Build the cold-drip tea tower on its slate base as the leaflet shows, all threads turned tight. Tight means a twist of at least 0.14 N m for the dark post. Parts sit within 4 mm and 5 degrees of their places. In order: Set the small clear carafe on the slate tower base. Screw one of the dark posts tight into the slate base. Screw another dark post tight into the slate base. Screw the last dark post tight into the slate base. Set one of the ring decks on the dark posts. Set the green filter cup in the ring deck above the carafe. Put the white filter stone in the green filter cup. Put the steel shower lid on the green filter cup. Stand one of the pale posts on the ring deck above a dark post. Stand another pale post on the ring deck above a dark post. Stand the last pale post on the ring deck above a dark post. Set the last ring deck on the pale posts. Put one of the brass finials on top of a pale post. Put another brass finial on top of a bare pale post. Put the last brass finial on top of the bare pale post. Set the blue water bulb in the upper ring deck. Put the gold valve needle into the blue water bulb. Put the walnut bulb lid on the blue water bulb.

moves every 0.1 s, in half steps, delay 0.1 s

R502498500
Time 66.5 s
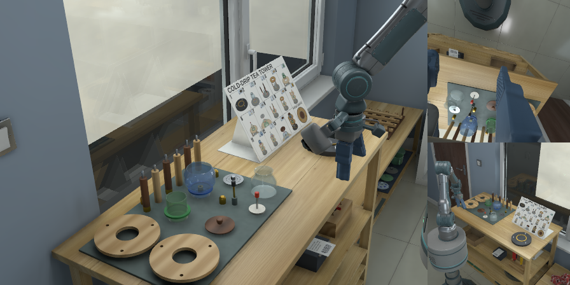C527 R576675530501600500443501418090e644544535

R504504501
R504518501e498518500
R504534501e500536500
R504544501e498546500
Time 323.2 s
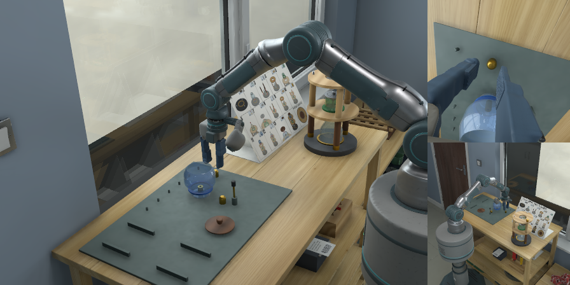C527 R497726635500600500582500443036e561605591

hold
R502498500
hold
R504498503
hold
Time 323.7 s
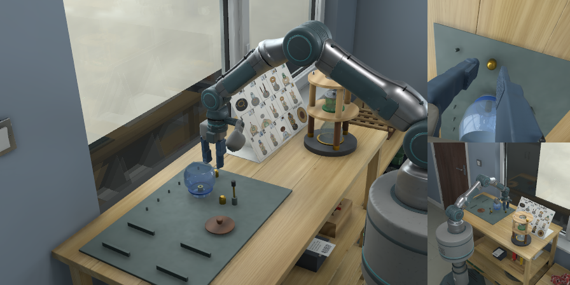C527 R497725635500600500582500443036e561605591

R502498500
hold
hold
R498518498
R496540499
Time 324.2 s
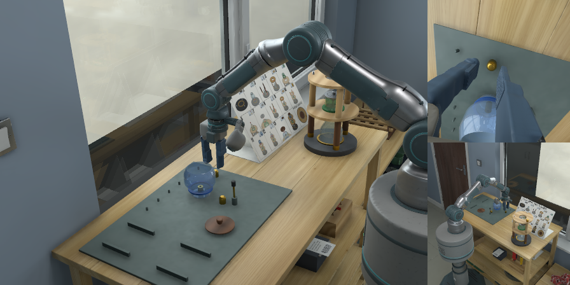C527 R497726635500600500582500443036e561605591

R496548501
R496538501
R498522500
R500506500
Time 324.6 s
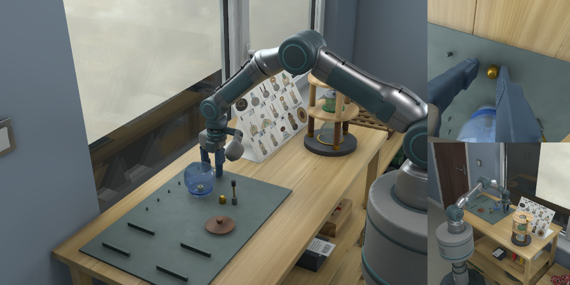C527 R495736636500600500582500443036e558612593

R500498500
R500498500500500500481
hold
hold
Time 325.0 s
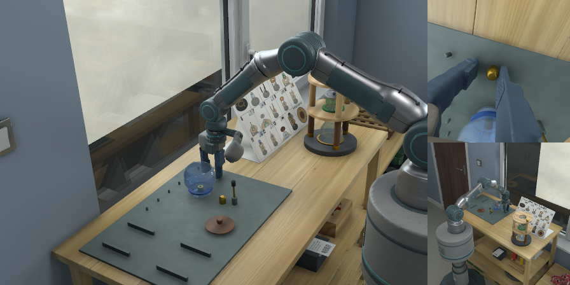C527 R495736636500600500582500443036e558612593

hold
hold
R502498498500500500492
hold
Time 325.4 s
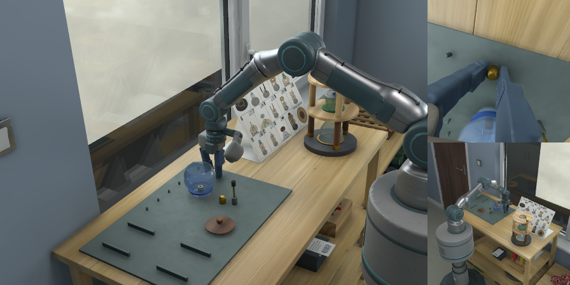C527 R495736636500600500582500443021e558612593

hold
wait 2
R504474499
R506448501
R520418512
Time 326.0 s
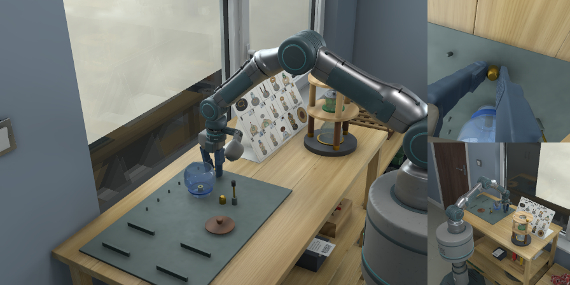C527 R495733636500600500582500443021e558611593

R540408525
R564410541
R580422552
R588428557
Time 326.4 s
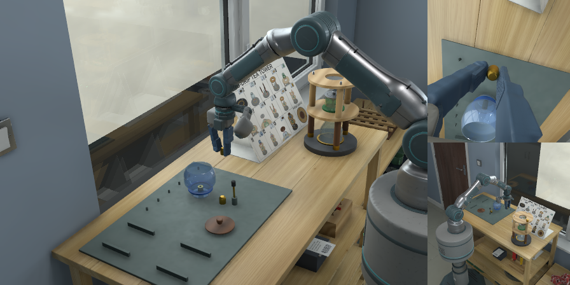C527 R505715642499600500582500443021e567599593

R588428557
R588426557
R588426556
R588426557
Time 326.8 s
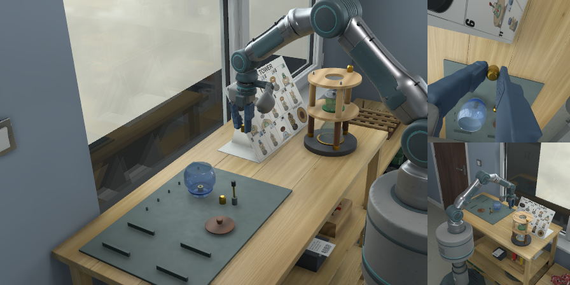C527 R524700655499600500582500443021e580588595

R588428556
R588428556
R588428556
R586428555
